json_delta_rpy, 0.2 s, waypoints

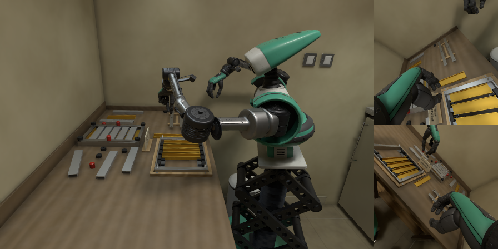R 332 -300 198, 1 1 -100, 87 50 1, 15, tips 15 32 124, 24 62 125, 6 62 125, -10 41 66, -22 39 60. L 508 16 193, -2 1 -100, -47 88 2, 14, tips 15 -33 124, 24 -62 125, 7 -62 125, -10 -40 66, -22 -39 59. Base. Camera 176 1074 573, 21 -90 -38, -97 -24 3

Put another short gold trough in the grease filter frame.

{"right": {"position": {"x": -3.6, "y": -7.3, "z": -2.3}, "rotation": {"roll": -0.1, "pitch": 0.4, "yaw": -1.0}, "thumb": {"thumb_x": -0.1, "thumb_y": 0.1, "thumb_z": 0.0}, "index": {"index_x": 0.2, "index_y": 0.2, "index_z": -0.3}, "middle": {"middle_x": 0.0, "middle_y": 0.1, "middle_z": 0.0}, "ring": {"ring_x": 0.0, "ring_y": 0.0, "ring_z": 0.1}, "little": {"little_x": 0.8, "little_y": 0.2, "little_z": -0.5}}, "left": {"position": {"x": 14.0, "y": -41.3, "z": -45.3}, "rotation": {"roll": -0.1, "pitch": -0.7, "yaw": -5.0}, "thumb": {"thumb_x": 0.1, "thumb_y": 0.2, "thumb_z": 0.0}, "index": {"index_x": 0.1, "index_y": -0.2, "index_z": 0.0}, "middle": {"middle_x": 0.0, "middle_y": -0.2, "middle_z": 0.1}, "ring": {"ring_x": -0.1, "ring_y": -0.3, "ring_z": 0.9}, "little": {"little_x": 0.3, "little_y": -0.2, "little_z": 0.9}}, "base": {"forward": 0.1, "left": 0.0, "turn_left": 0.0}}
